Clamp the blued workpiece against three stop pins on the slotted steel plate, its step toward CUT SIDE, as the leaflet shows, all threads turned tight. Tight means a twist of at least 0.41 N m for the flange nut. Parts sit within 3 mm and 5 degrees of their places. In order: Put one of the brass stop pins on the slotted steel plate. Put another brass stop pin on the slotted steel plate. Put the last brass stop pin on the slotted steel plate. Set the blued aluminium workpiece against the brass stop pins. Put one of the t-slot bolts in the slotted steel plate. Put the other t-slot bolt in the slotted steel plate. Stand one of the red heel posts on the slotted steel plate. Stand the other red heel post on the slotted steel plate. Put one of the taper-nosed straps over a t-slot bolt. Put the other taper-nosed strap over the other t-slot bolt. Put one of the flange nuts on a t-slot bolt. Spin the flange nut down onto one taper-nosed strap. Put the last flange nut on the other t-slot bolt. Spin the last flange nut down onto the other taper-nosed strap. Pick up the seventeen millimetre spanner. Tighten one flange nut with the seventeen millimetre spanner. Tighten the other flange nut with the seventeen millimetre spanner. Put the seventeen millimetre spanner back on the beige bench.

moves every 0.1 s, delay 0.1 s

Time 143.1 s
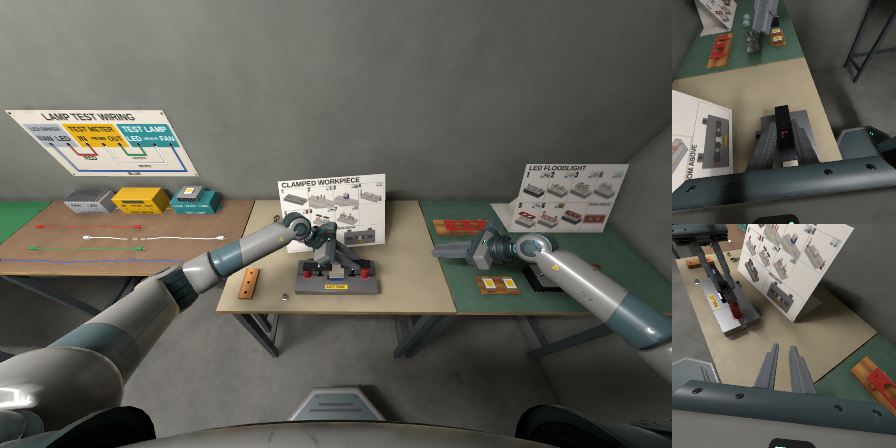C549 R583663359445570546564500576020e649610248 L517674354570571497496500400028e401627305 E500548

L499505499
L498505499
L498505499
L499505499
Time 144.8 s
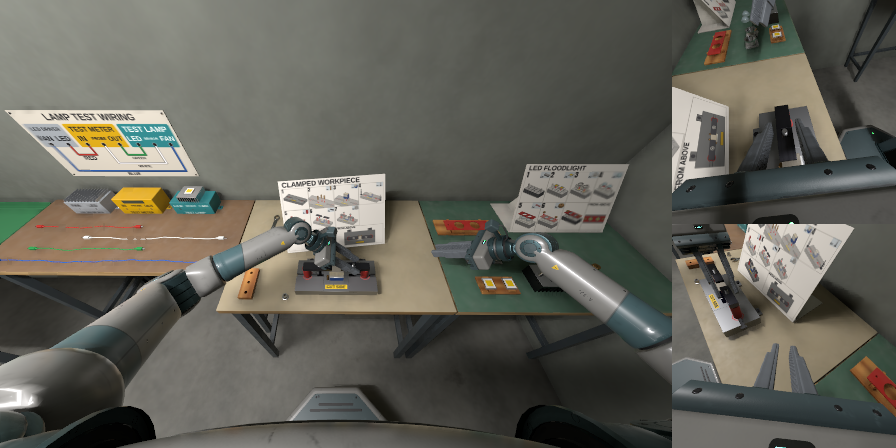C549 R583663359445570546564500576020e649610248 L517679354570571497496500400042e402628304 E500548

R483499498497500497500 L471468501500499500500
R470499497496499494500 L461463503500498500500
R457498494495499493500 L453461504500496500500
R447498491494499492500 L447462504500495500500
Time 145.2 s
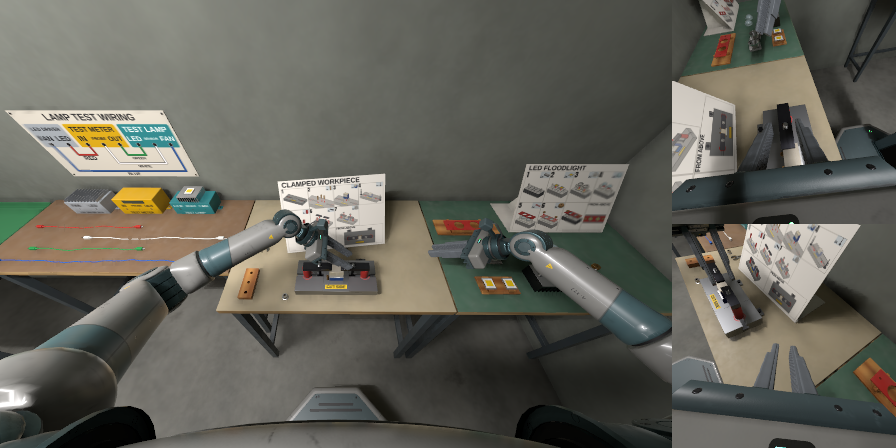C549 R579663359447573544564501577020e648611251 L509670355570571498498500400042e394624304 E500548

R440498488493499491500 L444461503500494500500
R436499486493499491500 L443462501500494500500
R434499485493499491500 L443462501500494501500
R434500484493499491500 L443463500500493501500
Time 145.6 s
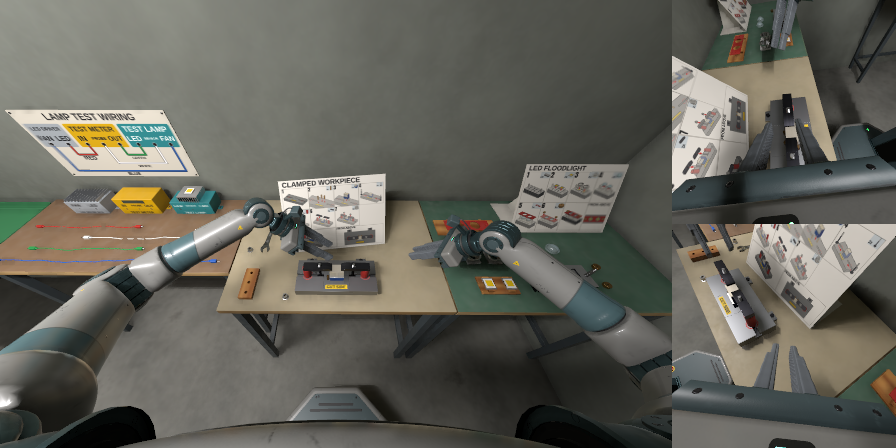C549 R561663356454580537563500578020e641618261 L492657356570571503504500400042e379616300 E500548

R434501484493499491500 L443462500500493500500
R434503484493499491519 L443462500500492500500
R434504483493499491500 L443462499499493500500
R434505483493499491500 L444462500499493500500
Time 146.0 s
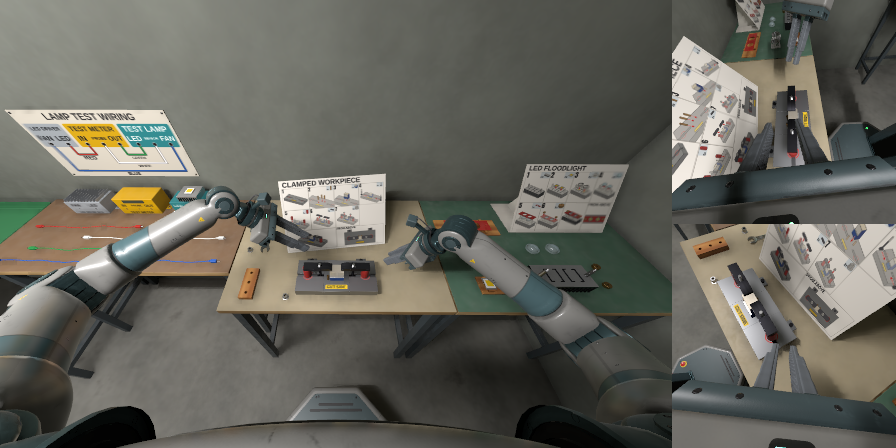C549 R540664351462587530562500578032e626627275 L473645357569572509513501401042e365607292 E500548

R434506483493499491500 L444462500500493500500
R435508484493499491500 L444461500500493499500
R435509483493499491500e432508540 L444461500500493499500
R435510483493500491500e436499542 L447463500500493499500
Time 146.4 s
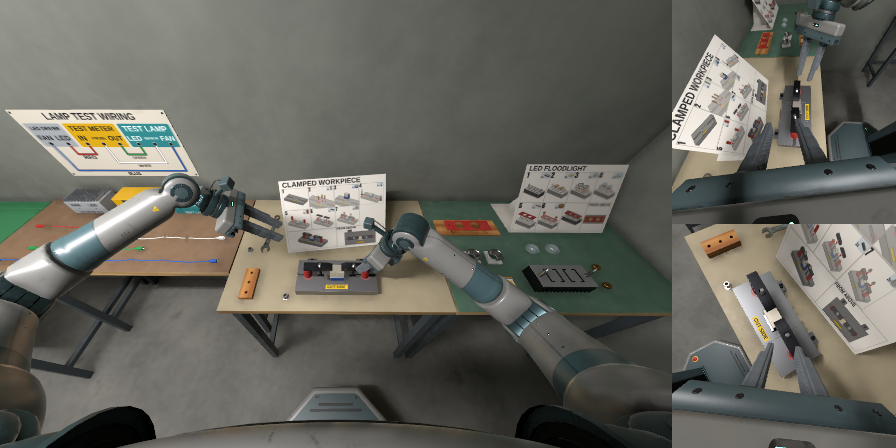C549 R518666346471593523562500579039e606634289 L455633357568572515521500402042e353597284 E500548

R436511484494500491500e441487546 L453467500500494499500
R437512485494500491500e443479547 L461472500500495499500
R438513485494500492500e442475544 L468477500500496499500
R438515486494500492500e437477537 L477483500501497500500
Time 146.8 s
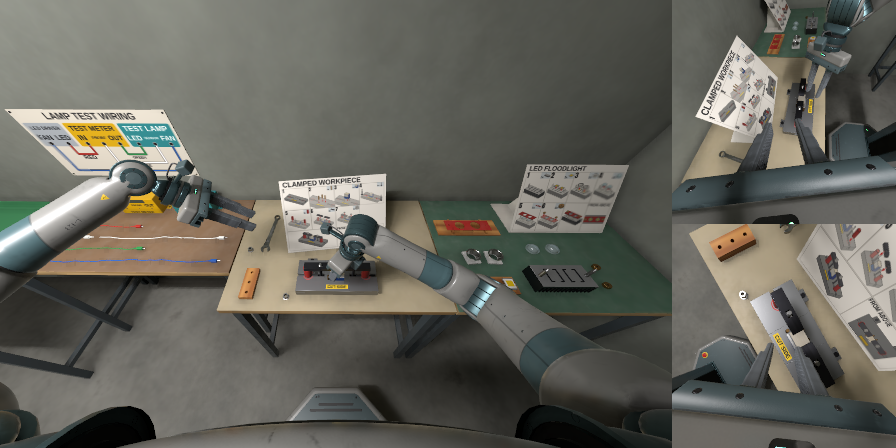C549 R497670342481597515562500579039e586631304 L438622358568571520528500404042e345588275 E500548

R438517487494500493500 L487490499
R438519488494500493500
R439522489494501493500
R443523491495501494500
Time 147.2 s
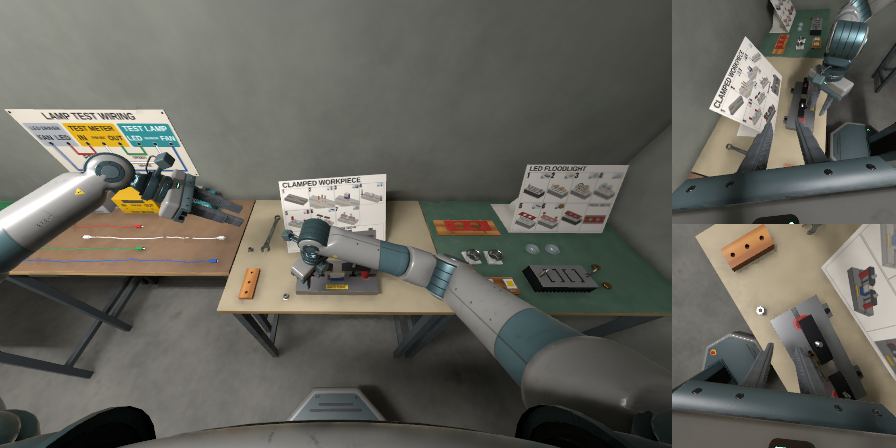C549 R476676338490599508562500579039e564626313 L432618358567571522531500405042e343584271 E500548

R449524494496501494500
R458523496497501495500
R468522499497500496500
R479517500498500498500
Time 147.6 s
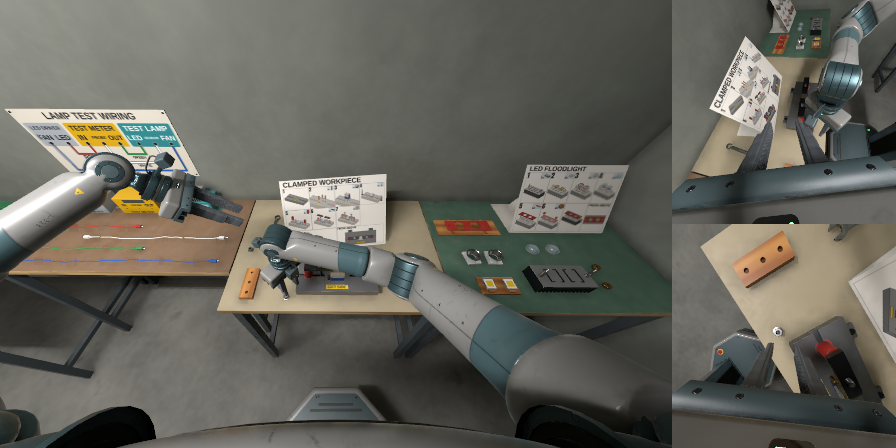C549 R458684336498600502563500578039e542625313 L432618358567571522531501405042e343584271 E500548

hold
hold
hold
hold
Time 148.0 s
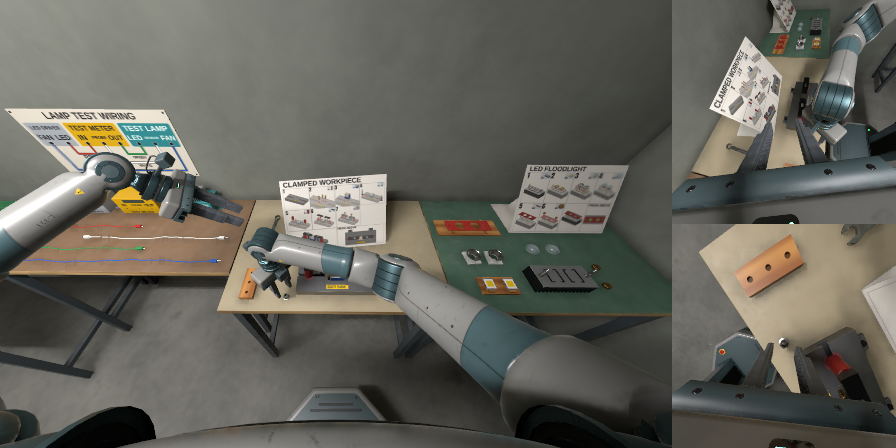C549 R453689336500600500563500578039e535624312 L433618358567571522531501405042e344585272 E500548

hold
hold
hold
hold
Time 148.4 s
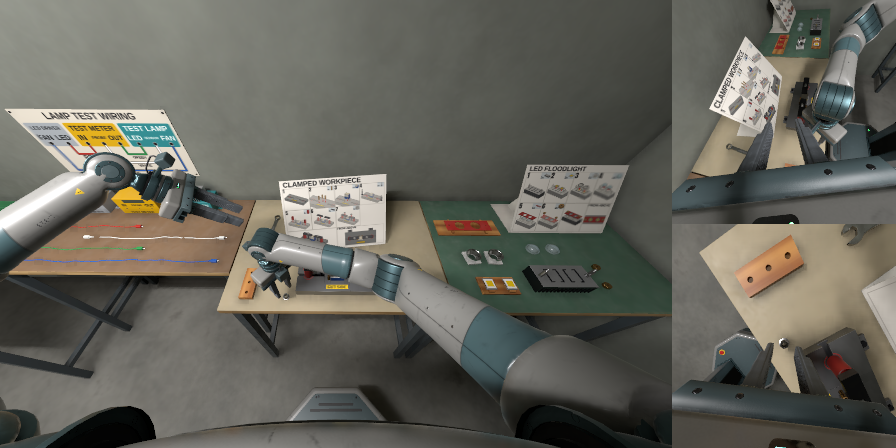C549 R453689336500600500563500578039e535624312 L432618358567571522531501405042e343585272 E500548

L502499499
hold
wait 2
R502508499
R503517499500501500500
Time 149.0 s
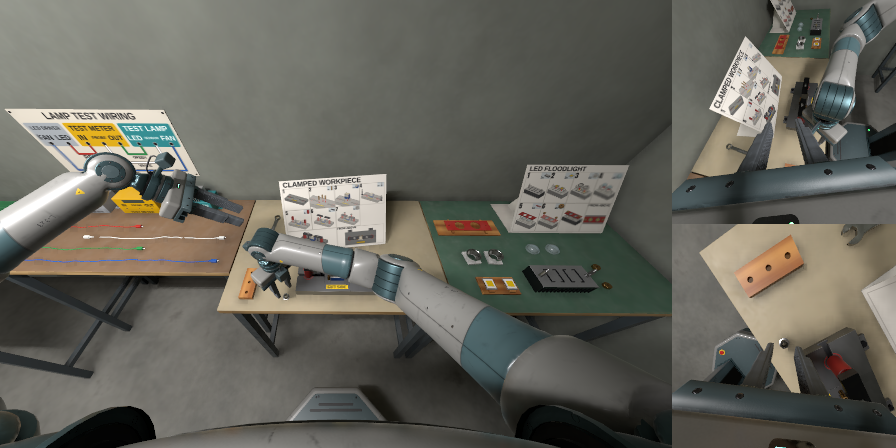C549 R453689336500600500563500578039e535624312 L433618358567571522531501405042e343585272 E500548

R503523499
R502522499
R501518499
R501515499
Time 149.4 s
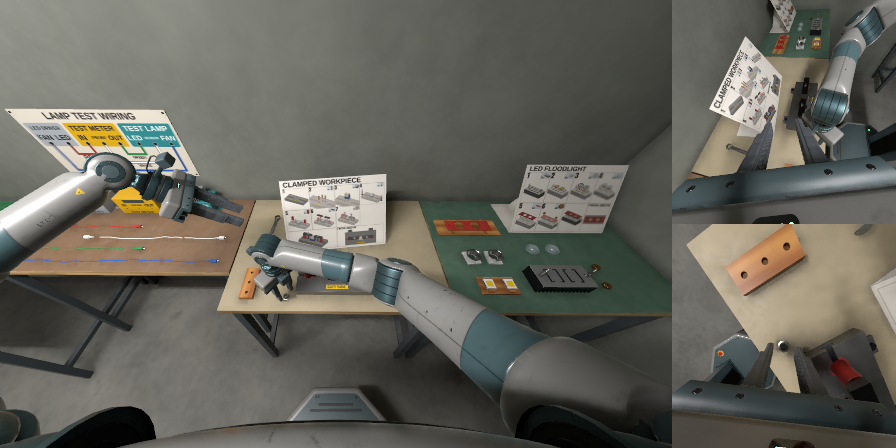C549 R453696336500600500563500577039e535626310 L433618358567571522531501405042e343585272 E500548

R501512499
R501510499
hold
hold
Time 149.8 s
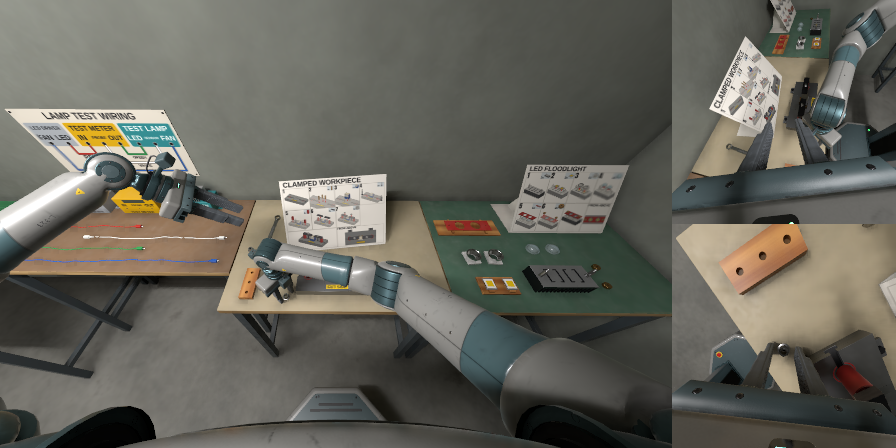C549 R453701336500600500563500577039e534627309 L433618358567571522531501405042e343585272 E500548

hold
R501499499500500500461
hold
hold
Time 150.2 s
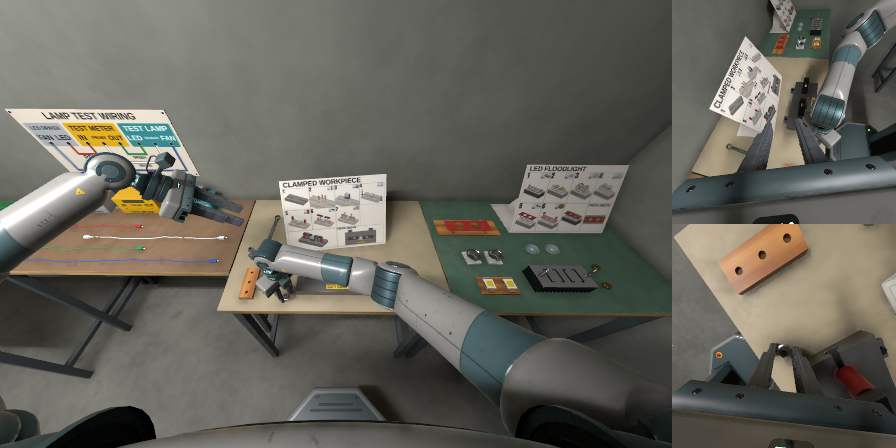C549 R453701336500600500563500577017e534627309 L433618358567571522531501405042e343585272 E500548

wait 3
R502488499
R503476500e503496505
R508463502500498500500
R513456503500497500500
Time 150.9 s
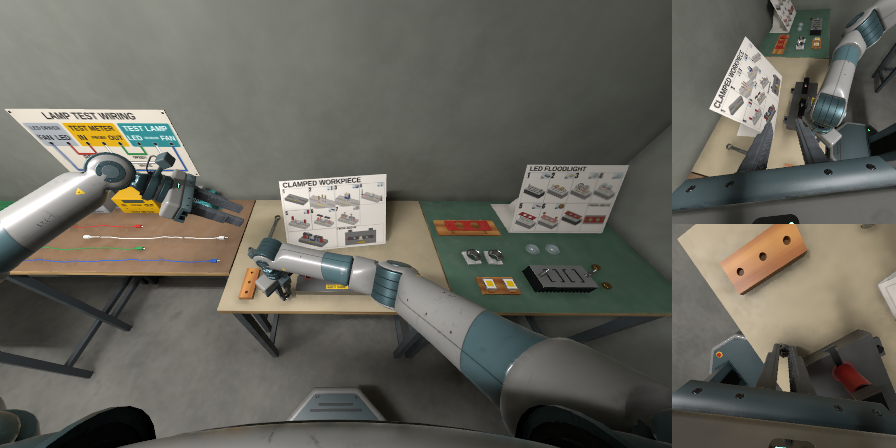C549 R454698336500600500563500577016e535626310 L433618358567571522531501405042e343585272 E500548

R522450507500496500500
R531449510500496500500
R539451515500495500500e536472527
R545455518499495500500e541470528
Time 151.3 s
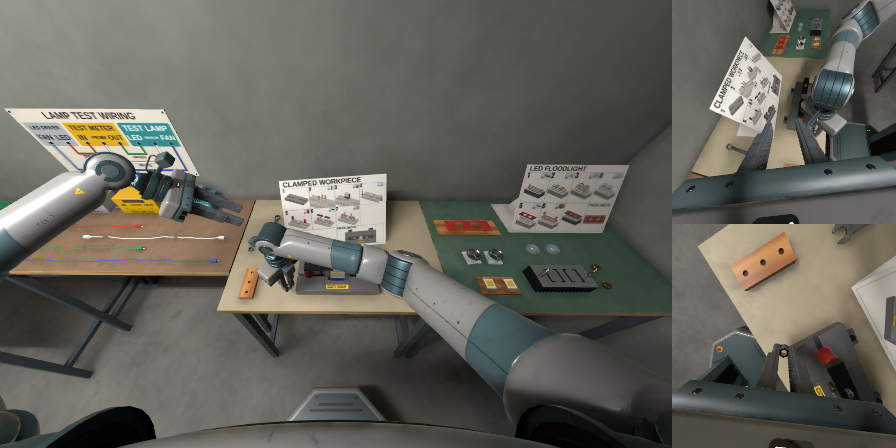C549 R459683338500600501560500580016e542622315 L433618358567571522531501405042e343585272 E500548

R550461521499495499500e544469525
R552468522499495499500e547467524
R550478523499495499500e545471518
R545489521499496500500e540479512
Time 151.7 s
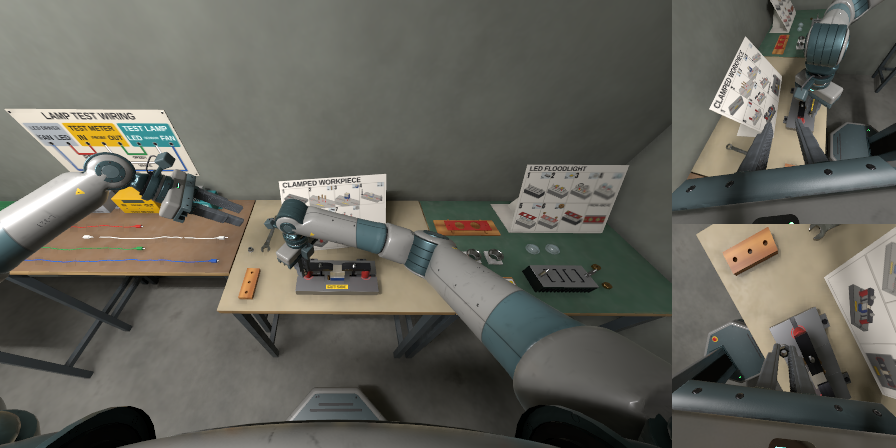C549 R474670345500600501556500583016e556613323 L433618358567571522531500405042e343585271 E500548

R535502517499496500500
R525511512
R515511507
R507507503
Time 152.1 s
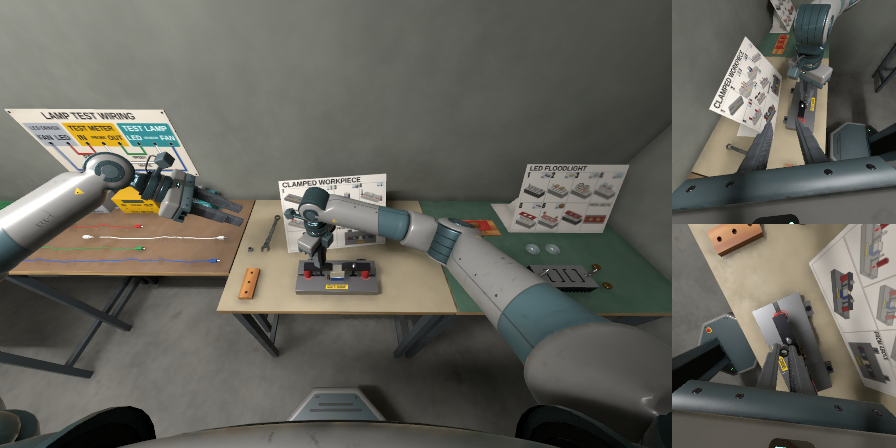C549 R486669351500600500552500586016e567608326 L432618358567571522531501405042e343584271 E500548

hold
hold
hold
hold
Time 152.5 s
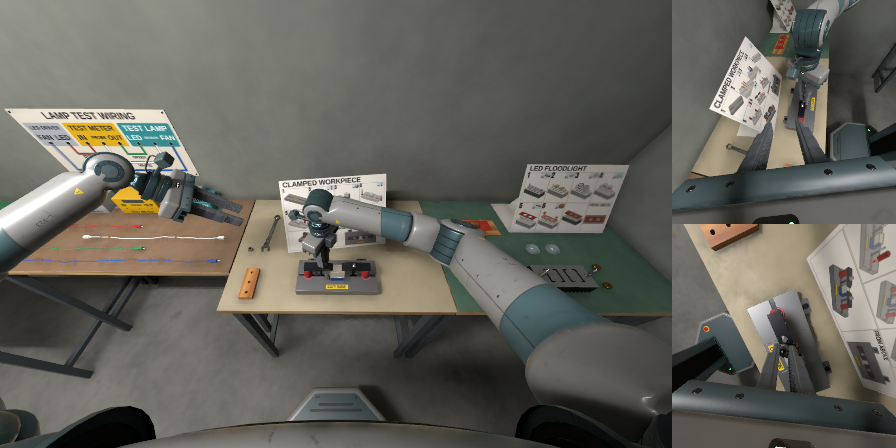C549 R488671352500600500551500586016e569608325 L432618358567571522531501405042e343584271 E500548

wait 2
R499500500
R497500501
R496501501
R496501501
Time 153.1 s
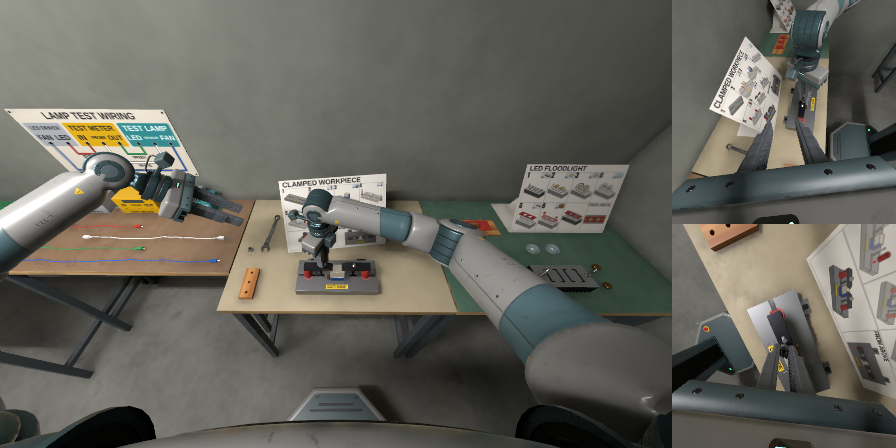C549 R487671353500600500551500586016e568608325 L432618358567571522531501405042e343584271 E500548

R496502501
R495502501
R495502502
R496502502
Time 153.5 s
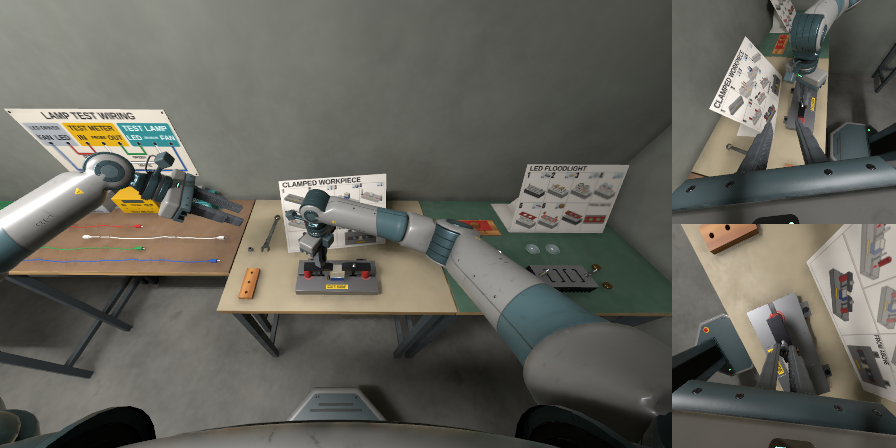C549 R486672353500600500551500586016e566608326 L432618358567571522531501405042e343584271 E500548

R498503501501500500500
R499503500
R500503499
R501502499
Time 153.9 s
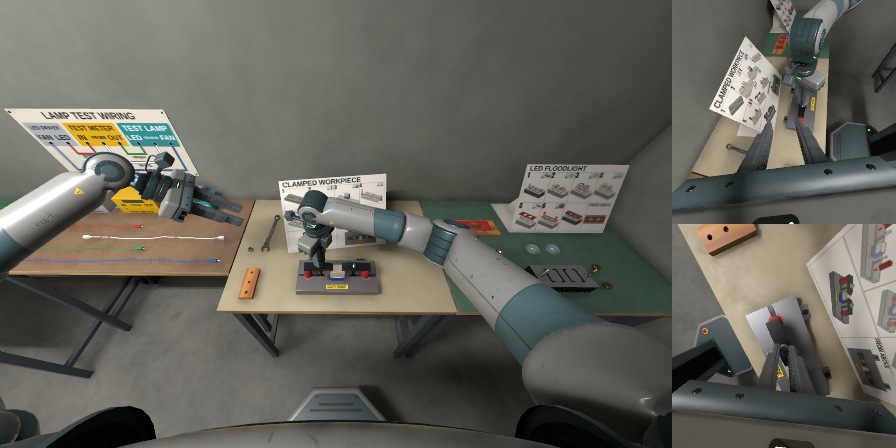C549 R485673354500600500551500586016e565609325 L432618358567571522531501405042e343584271 E500548

R501502498
R501502499
R501502499
R501502499
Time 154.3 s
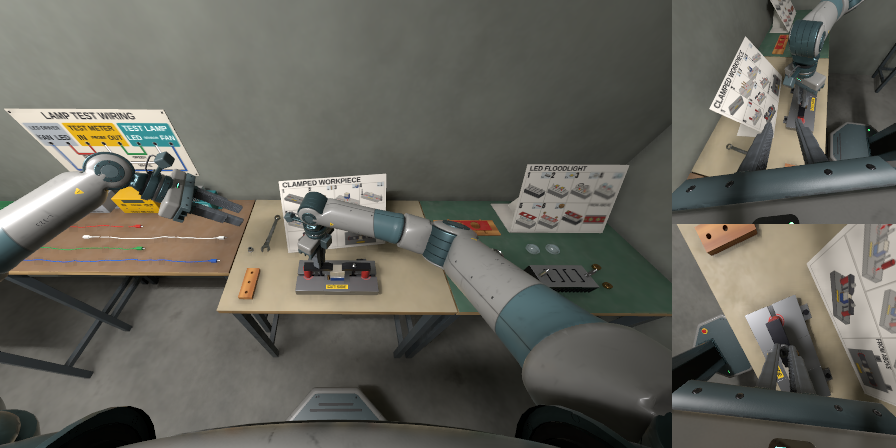C549 R485674354500600500551500586016e565609325 L432618358567571522531501405042e343584271 E500548

hold
R501501499
hold
R501500499
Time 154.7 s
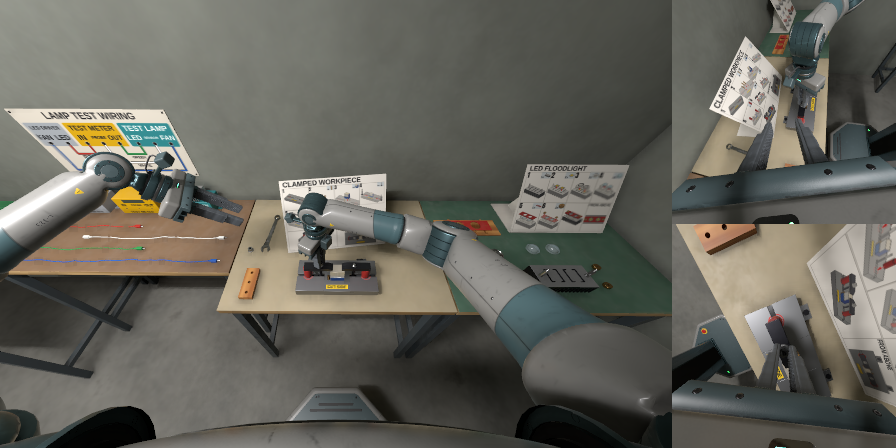C549 R485675354500600500551500586016e565610325 L432618358567571522531501405042e343584271 E500548

hold
hold
R501499499500522500500
R501499499500543501500
R501499499500561501500
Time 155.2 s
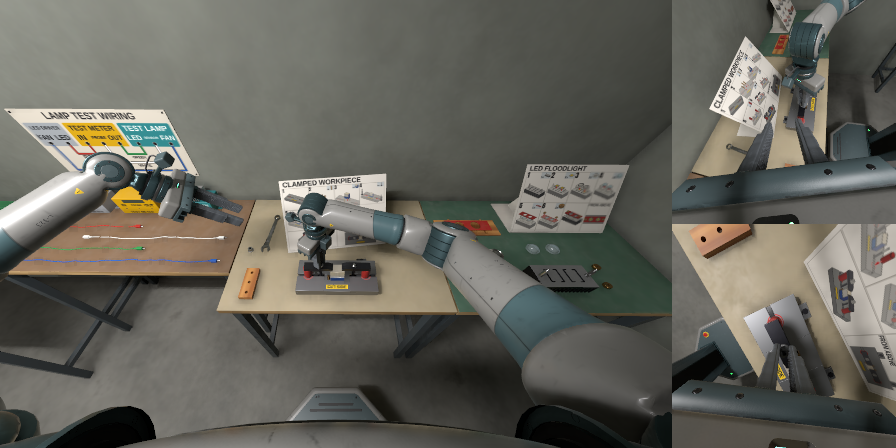C549 R485675354500600500561500580016e565610325 L432618358567571522531501405042e343584271 E500548

R501499499501566500500e490523485
R501499499501568500500
R501499499501569500500
R501499499501569500500
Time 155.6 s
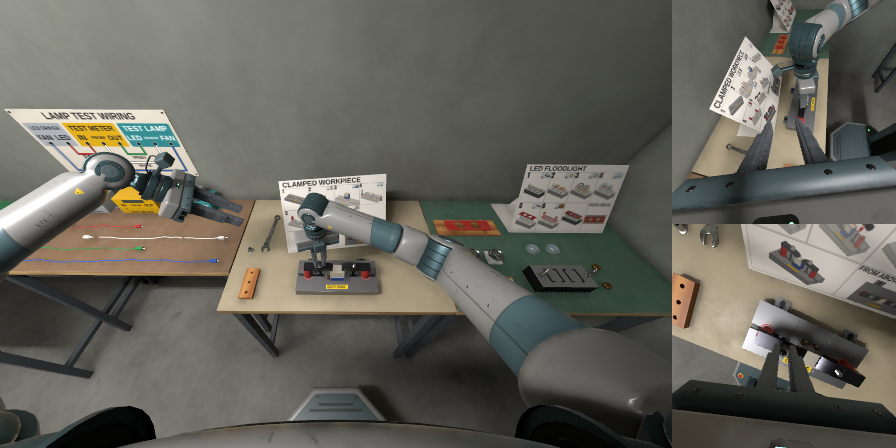C549 R485675354500600500598500517016e562617320 L432618358567571522531501405042e343584271 E500548

R501499499501569500500
R501499499501569500500
R501499499501569500500e481523480
R501499499501569500500
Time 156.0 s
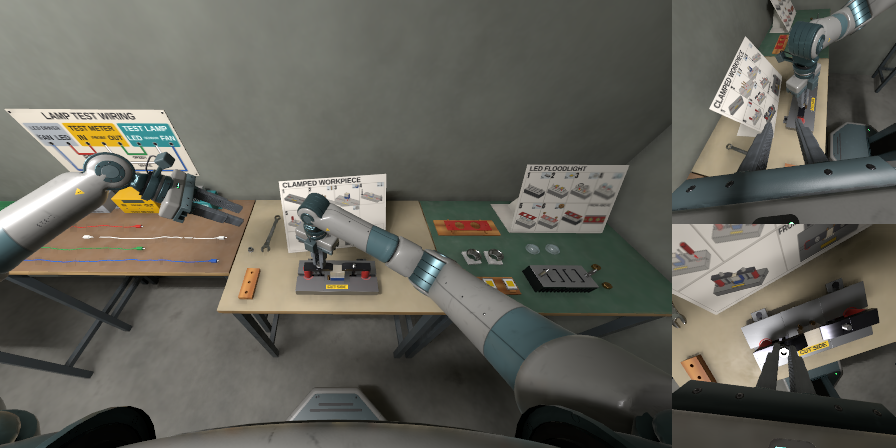C549 R485675354500600500582500442016e559625315 L432618358567571522531501405042e343585271 E500548

R501499499501566500500
R501499499500548500500
hold
hold
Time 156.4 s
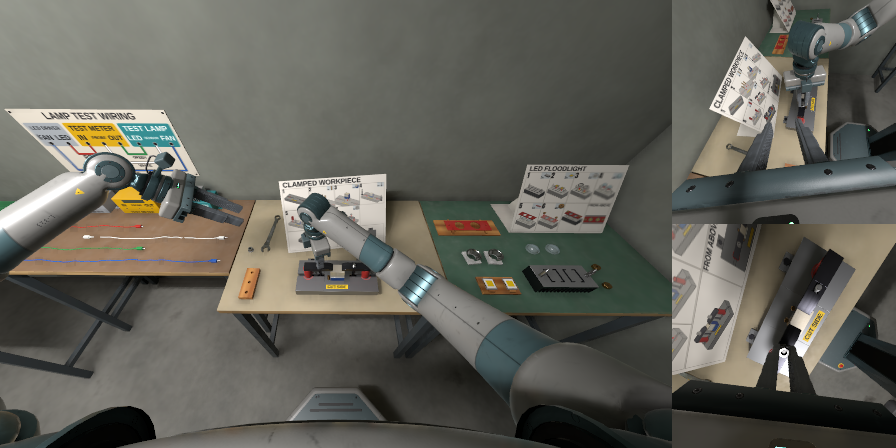C549 R485675354500600500528500404016e553632308 L432618358567571522531501405042e343585272 E500548

hold
hold
hold
R501499499501500500512
hold
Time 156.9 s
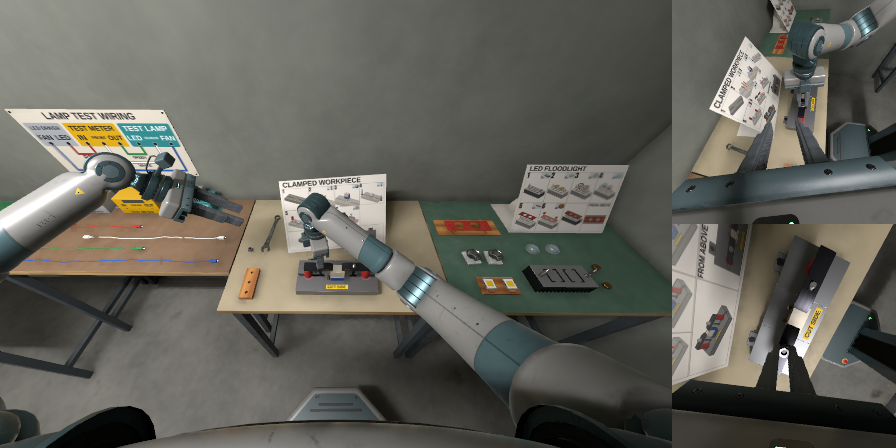C549 R485675354500600500524500403016e552632308 L432618358567571522531501405042e343585272 E500548

hold
hold
R501499499500496500500
R502500498500489500500e508490510
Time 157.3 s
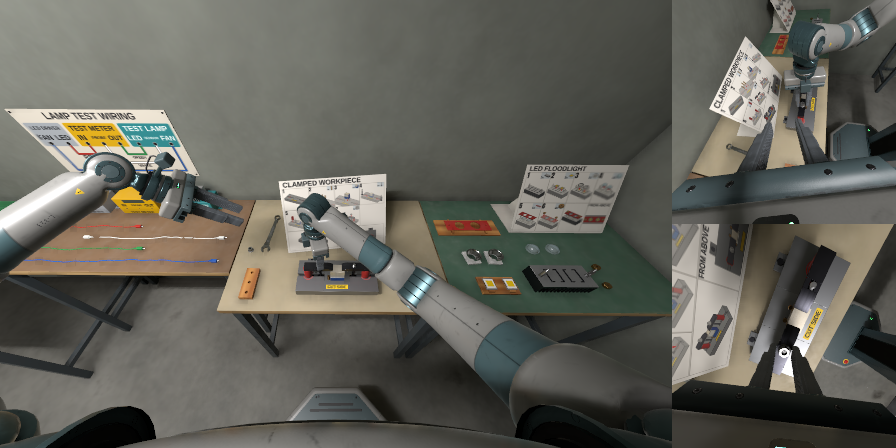C549 R485675354500600501524500403028e552632308 L432618358567571522531501405042e343585272 E500548

R502499499500474500500e520476524
R502499499500456500500e531455540
R502499499499443500500e531447543
R503499499499435500500
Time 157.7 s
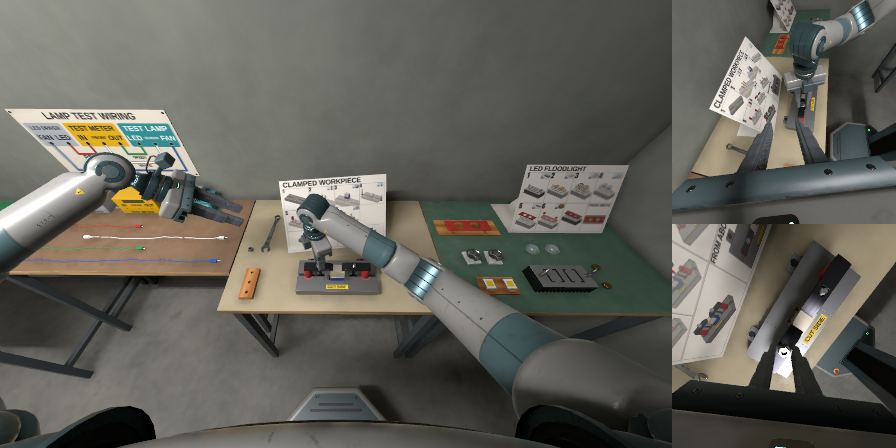C549 R484675354500600501547501412028e558626314 L432618358567571522531501405042e343585272 E500548

R503499498498433500500
R502499498499431500500
R502499498499431500500
R501499499499431501500
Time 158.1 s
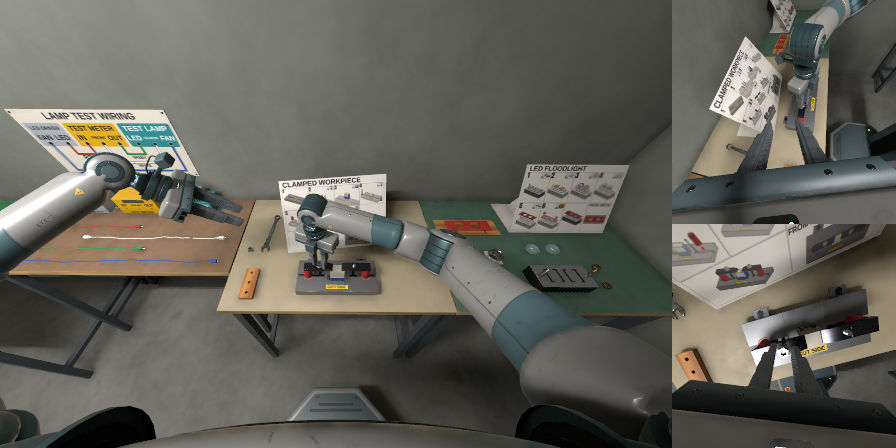C549 R485676354501600501595499467028e564613323 L432618358567571522531501405042e343584271 E500548

R501499499499432501500
R501499499499432500500
R502499499500432500500
R501499499500431500500
